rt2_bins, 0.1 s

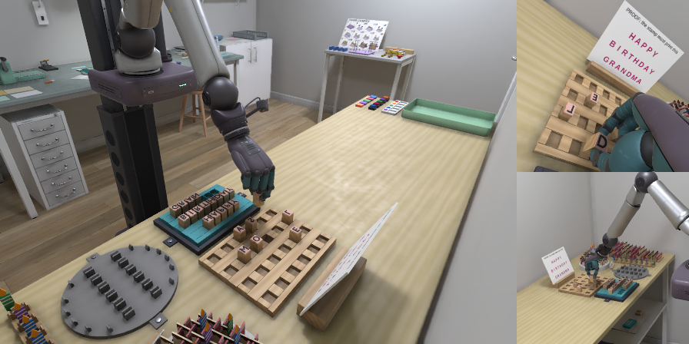R 644 -84 95, 0 1 -100, 99 -14 0, 5, tips 15 34 124, 15 64 125, 7 44 65, -10 41 57, -21 40 52. Camera 1024 -537 503, -55 66 -51, 76 65 2

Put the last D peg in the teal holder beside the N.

0 122 127 128 129 128 102 255 128 128 128 128 128 128 128 128 128 128 128 128 128 128 128
